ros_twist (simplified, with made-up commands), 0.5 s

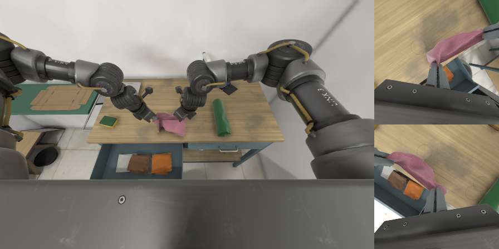R 482 25 1047, 24 24 -94, 72 -70 0, 3. L 482 170 1041, 22 -25 -94, -73 -69 1, 3. Base. Head 0 59. Camera 118 -1 1574, 52 0 -86, 0 -100 0

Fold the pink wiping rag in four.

right_twist: {linear: {x: 0.069, y: -0.031, z: -0.042}, angular: {x: 0.00, y: 0.00, z: 0.00}}
right_gripper: {position: 0.005}
left_twist: {linear: {x: 0.071, y: -0.034, z: -0.040}, angular: {x: 0.00, y: 0.00, z: 0.00}}
left_gripper: {position: 0.000}
cmd_vel: {linear: {x: 0.000, y: 0.000}, angular: {z: 0.000}}
head: {pan: 0.00, tilt: 0.00}
